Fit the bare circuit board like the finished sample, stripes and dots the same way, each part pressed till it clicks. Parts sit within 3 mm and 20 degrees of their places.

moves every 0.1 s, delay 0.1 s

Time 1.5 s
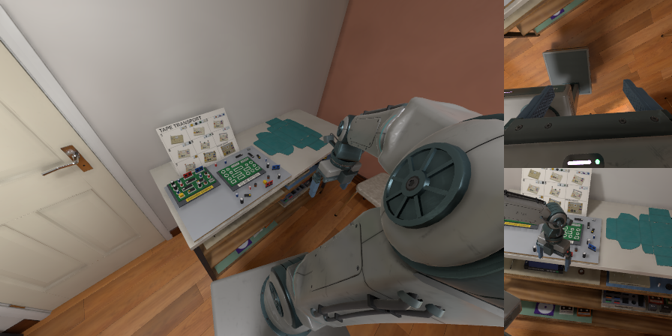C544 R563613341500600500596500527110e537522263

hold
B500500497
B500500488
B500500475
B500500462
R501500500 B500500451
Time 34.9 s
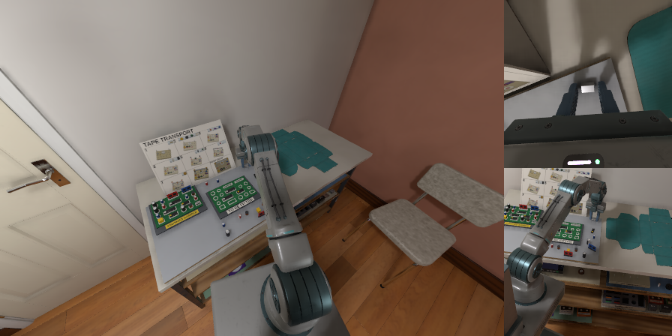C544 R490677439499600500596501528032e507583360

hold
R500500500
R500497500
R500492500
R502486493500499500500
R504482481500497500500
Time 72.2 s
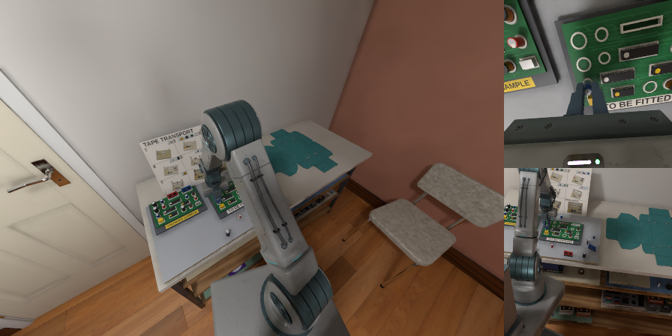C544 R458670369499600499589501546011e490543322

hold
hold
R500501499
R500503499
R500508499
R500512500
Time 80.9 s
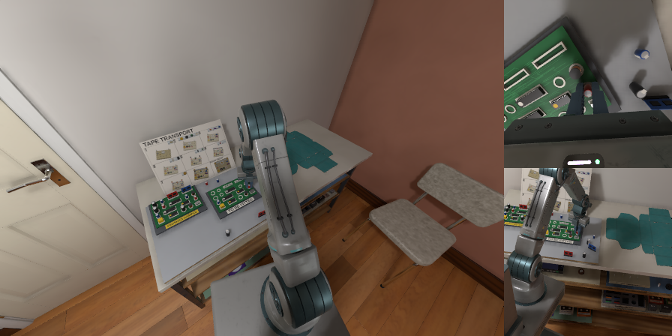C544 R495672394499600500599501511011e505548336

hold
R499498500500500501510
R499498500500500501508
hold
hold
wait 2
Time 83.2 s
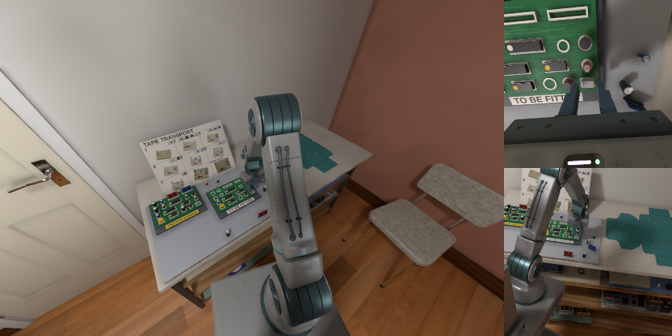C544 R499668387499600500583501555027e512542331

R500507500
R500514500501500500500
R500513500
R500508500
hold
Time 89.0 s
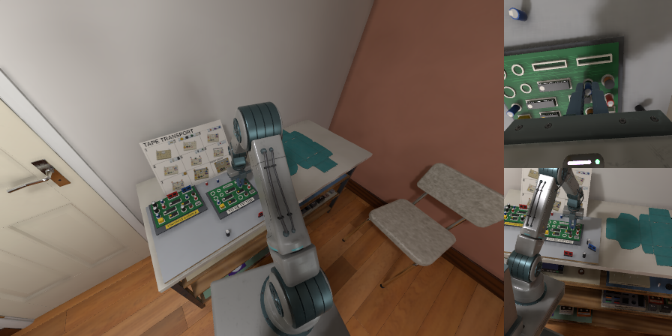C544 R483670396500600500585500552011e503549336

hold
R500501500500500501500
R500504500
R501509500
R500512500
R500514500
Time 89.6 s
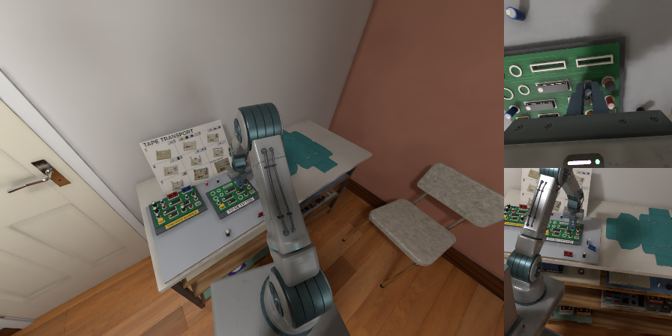C544 R483672396499600500585501552011e503550338

R500517500
R500519500
hold
hold
hold
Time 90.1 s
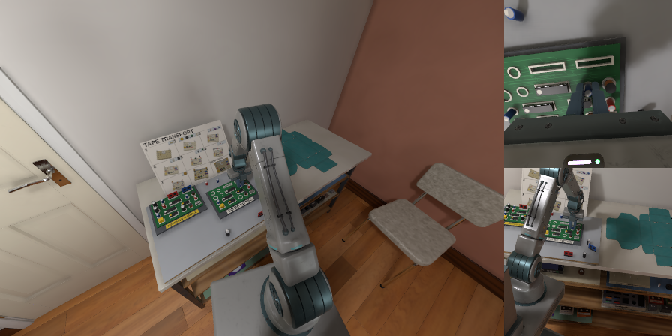C544 R483673397498600501585501552011e503551339

R500507499
R500500500
R500498500500500500500
hold
hold
R500498500500500500510
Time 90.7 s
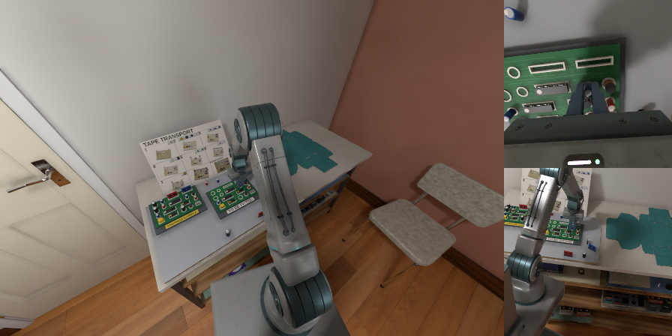C544 R483672396498600501585501552011e503550337

R500498500500500500508
hold
R500500500
R500499500
R500490500
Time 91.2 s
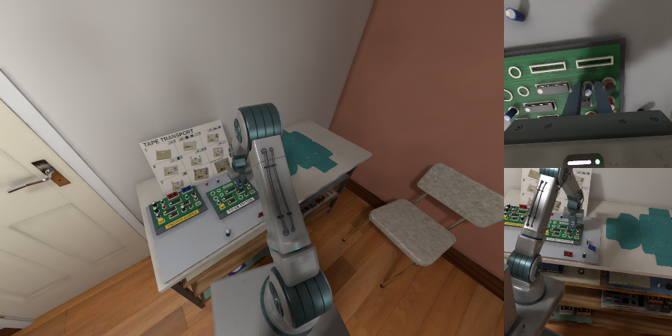C544 R483672396499600501585501552019e503550337

R498480500500502500500
R486470505500512500500
R471467510499523500505
R455475516499534500500
R446489520499541500500
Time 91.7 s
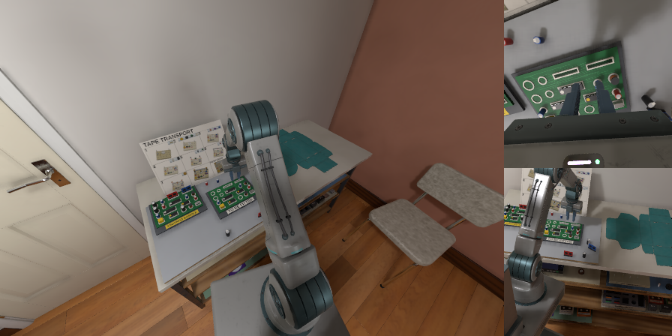C544 R472658400499600500597501524024e497548333

R443507521500543500500
R449520518500539500500
R467525512500527500500
R485523507500513500500
R496514503
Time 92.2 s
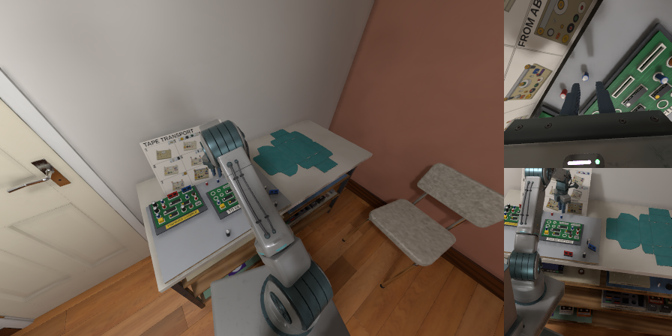C544 R451667407500600499595500468024e481563337

R499505500501501501500
hold
R501499500500500500500
hold
hold
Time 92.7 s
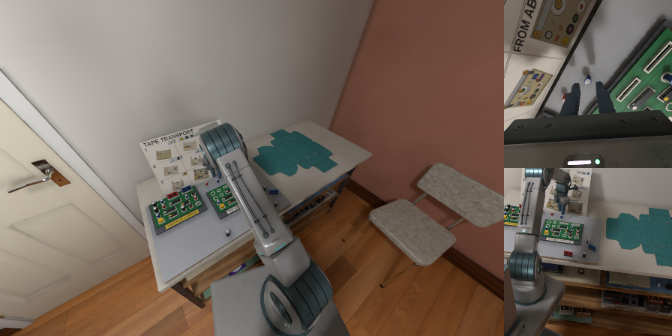C544 R451668407499600500595501467024e481564338

R500509500
R500518500
R500520501499500500500
R500515500
R500510500
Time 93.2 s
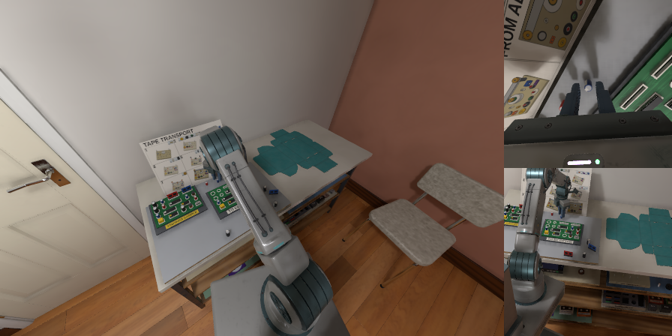C544 R451674408499600499595500467024e480567339

R500506500500500500476
hold
hold
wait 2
R501495500
R501489499500499500500
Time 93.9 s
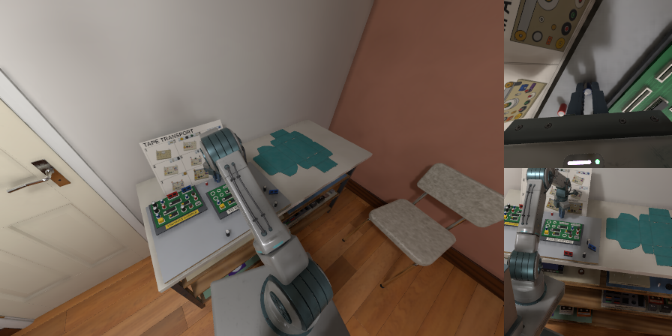C544 R451676407499600499595500467011e480569340

R501483497500493500500
R501481494500485500500
R502485490500472500500
R503492485500460500500
R504498482500452500500
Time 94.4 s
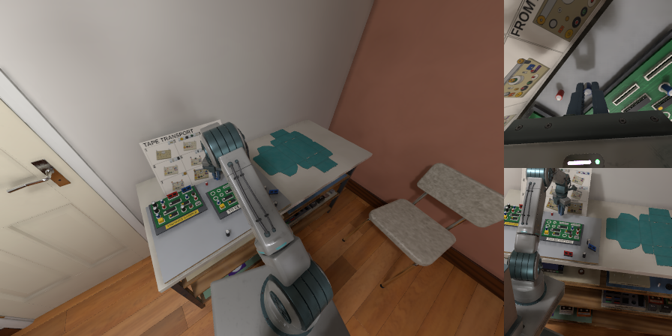C544 R451669405499600499599501489011e483563338

R504499481500449500500
R504499481500447500500
R505500481500447500500
R505500481500448500500
R504500482500451500500
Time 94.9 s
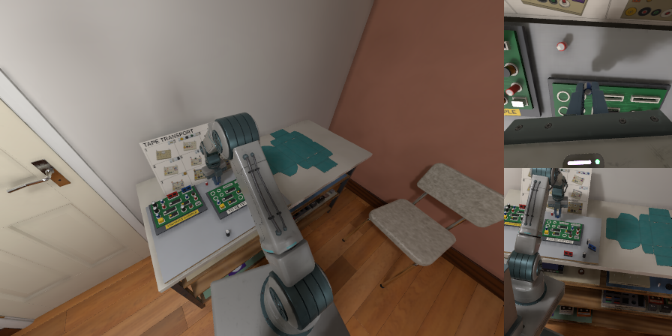C544 R454668395500600500568501573011e491555337

R503501485500459500500
R502503489500470500500
R501503494500483500500
R501503498500493500500
R500502499
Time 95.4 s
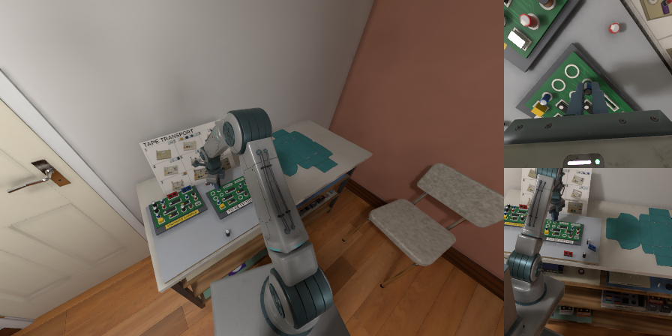C544 R455669389499600500510500599011e497552337

hold
hold
hold
R501502500
R501504500500500501500
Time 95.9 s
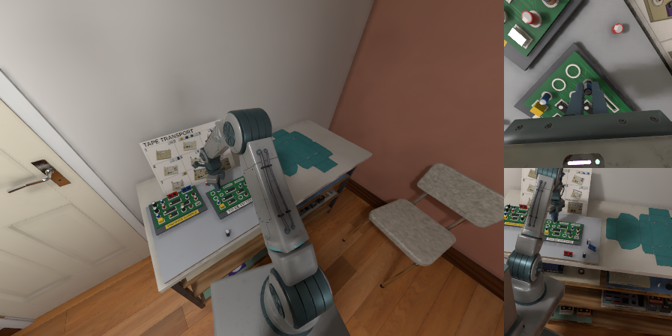C544 R455670388499600500509500600011e497553337

R501508500
R500512500
R500515500
R501518500
R501519500
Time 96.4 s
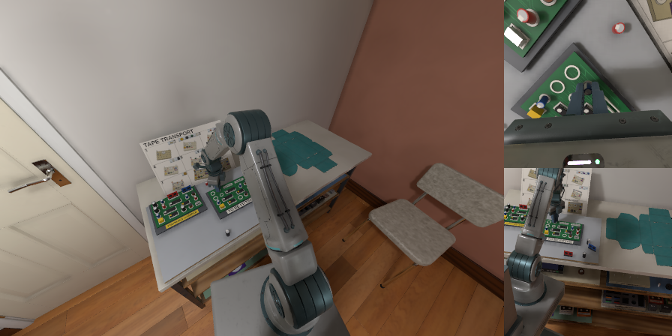C544 R455672389498600501509500600011e496554339

R501519500
hold
hold
R501508500
R500500500
R500498500
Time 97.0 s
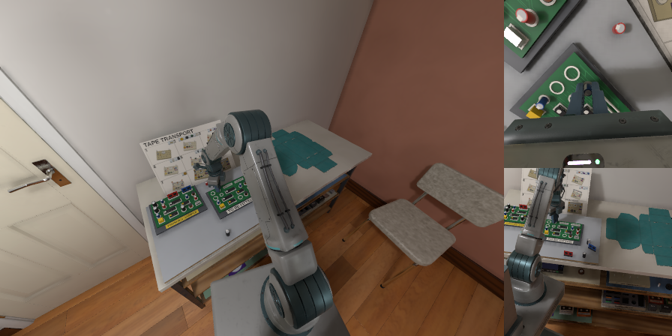C544 R455672389498600500509500600011e497554339

hold
hold
R500498500500500500510
R500498500500500500508
hold
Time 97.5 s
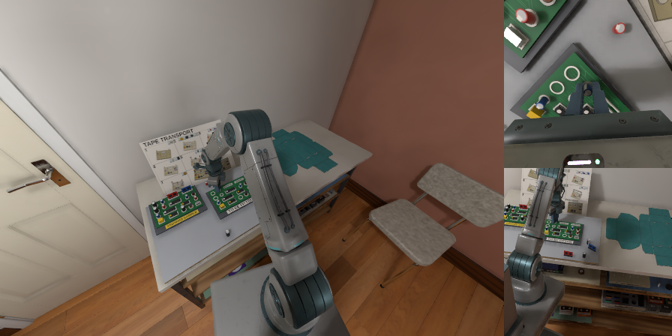C544 R455672388498600500509500600021e497554338

hold
R500494500
R500484500
R492474505500504500500
R479467515500513500500
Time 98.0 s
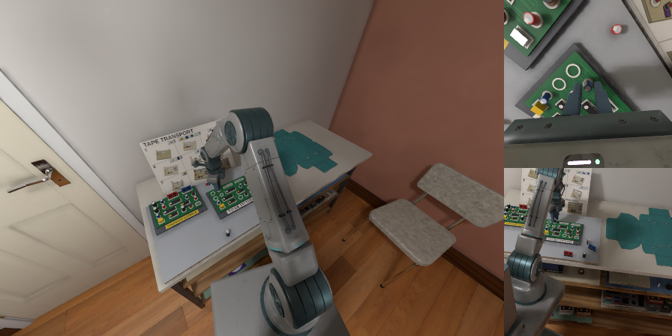C544 R454666389498600500511500599019e498551336

R466477525500520500505
R458499531499525499500
R462518527499522499500
R476525517500514500500
R491518508
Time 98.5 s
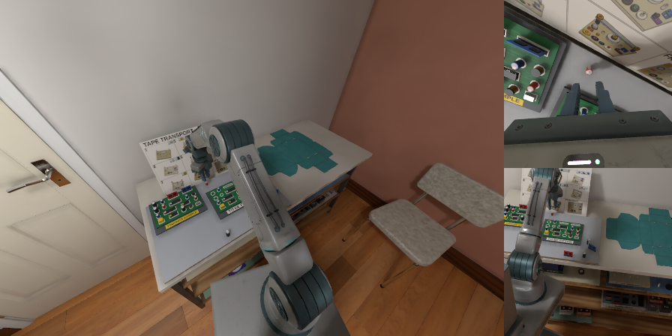C544 R437666401499600499544501590024e486565341

R499509503501502500500
hold
R500501499500500500500
hold
R501505500
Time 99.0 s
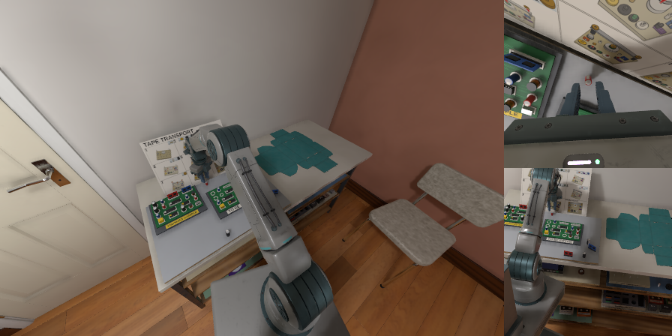C544 R436668402499600500546501589024e484566342

R501513500
R501518500
R500516500
R500511500
R500507500
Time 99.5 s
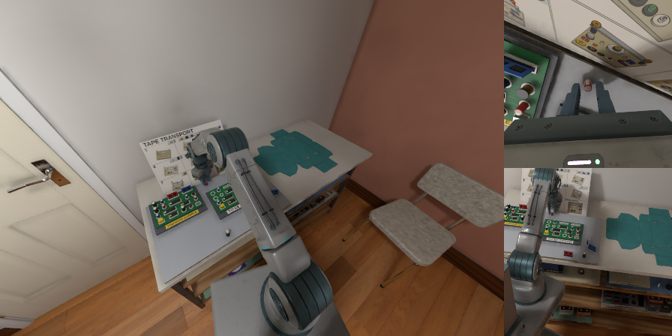C544 R436675402499600499546501589024e483570344

R500504500500500500476
hold
R500500500
hold
R501495500
R501486500
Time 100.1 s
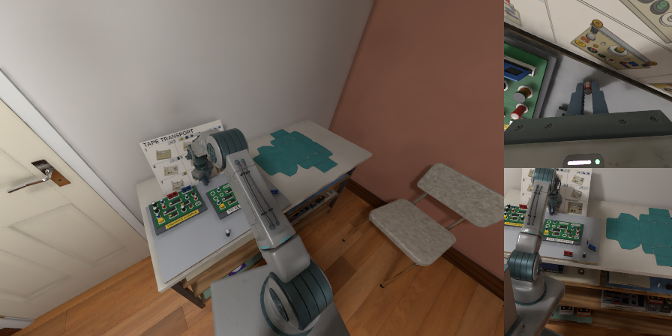C544 R436676402499600499546501589011e483571344

R504475496500495501500
R510468491500487500500
R519470484500476500500
R527482476500465500500
R533493471500458500500
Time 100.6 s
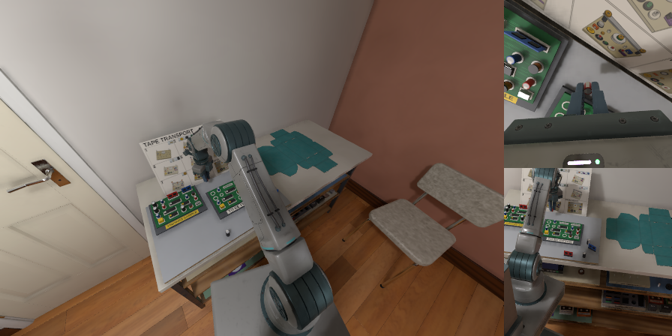C544 R442663397499600500522500598011e492557339

R535498469500455500500
R532504471500457500500
R528512475500462499500
R520518482499473499500
R510517490499486500500
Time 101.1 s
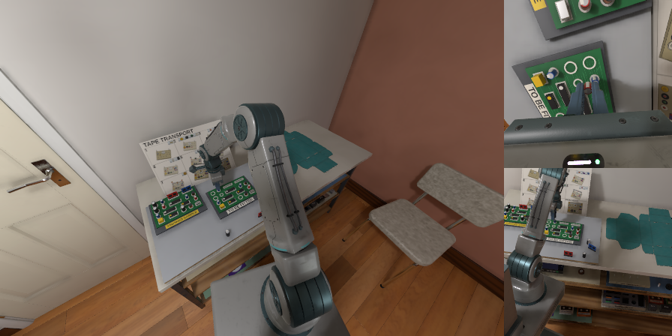C544 R457664384499600500455499589011e504548336

R503512496500495500500
R500506499
hold
R501500501
hold
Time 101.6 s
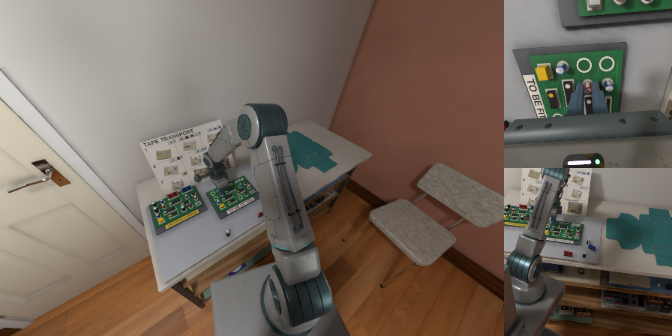C544 R460670381499600500444500583011e505549337

hold
R500502500
R500506500e495502500
R500511500
R500513500
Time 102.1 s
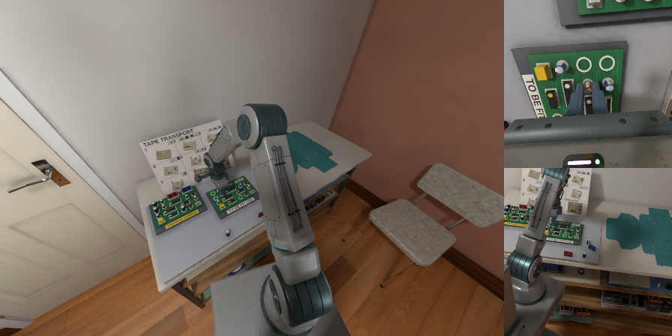C544 R460671381499600500444500583011e505550337

R500516500
R500519500
hold
hold
R501516500
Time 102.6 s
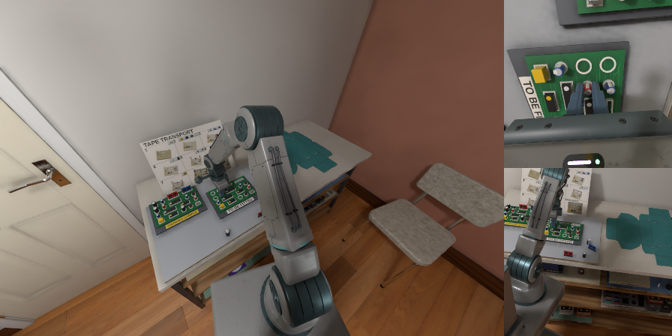C544 R459672382499600500444499583011e503551339

R500516500
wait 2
R500507500
R500500500
R500498500
hold
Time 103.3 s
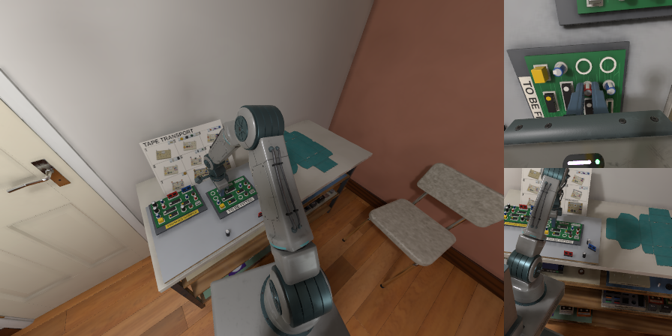C544 R460672381499600500444500583011e504550338

hold
R500498500500500500510
R500498500500500500508
hold
hold
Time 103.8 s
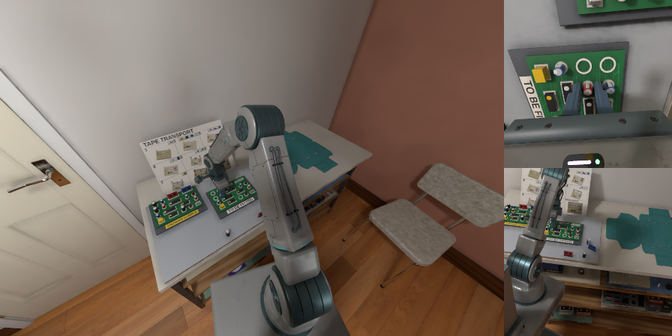C544 R460672381499600500444500583019e504550338

R501495500
R501485500
R502475495
R504467486
R507470472500500500510
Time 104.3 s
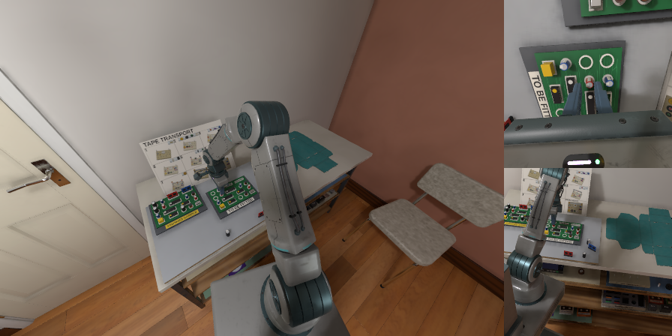C544 R461664380499600500444500583019e506547335

R511481457500501500500
R514493447
R515498442
R515500441
R515500441499501500500
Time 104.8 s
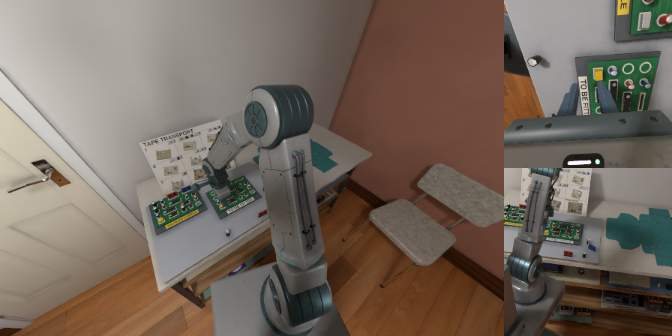C544 R467657355499600500444499583029e511534318

R514506445
R512517454
R509524468
R504524483
R502518493
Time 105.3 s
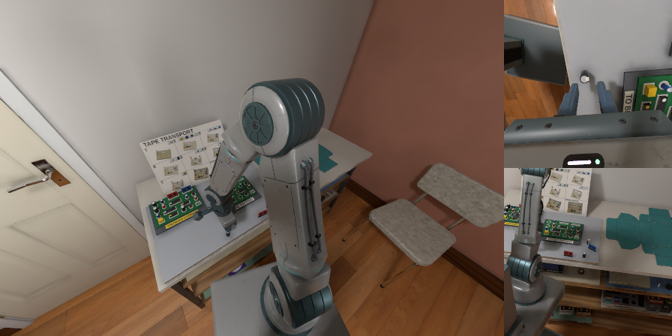C544 R474664332499600500445500584029e510529307

R500509498
hold
hold
R500507501
R500514501
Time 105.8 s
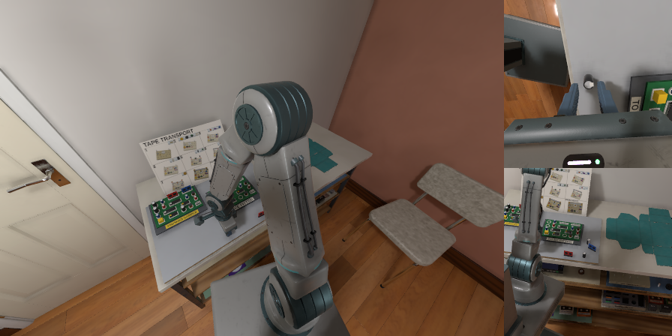C544 R474669331499600500445500584029e507531311

R500516501
R500512500
R500507500501501500500
R500504500501501500471
R500502500500500500500
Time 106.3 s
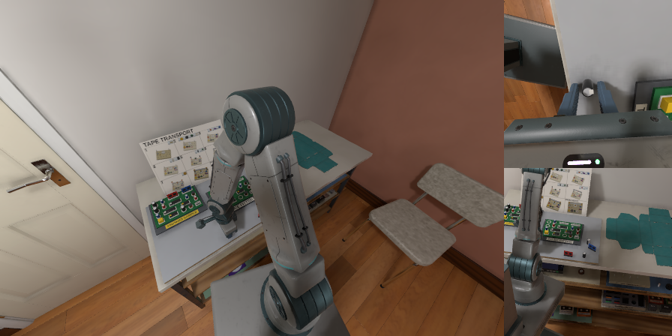C544 R473674331499600500446499584029e502534314

hold
hold
R500499500
R500491500
R500481501500501500500
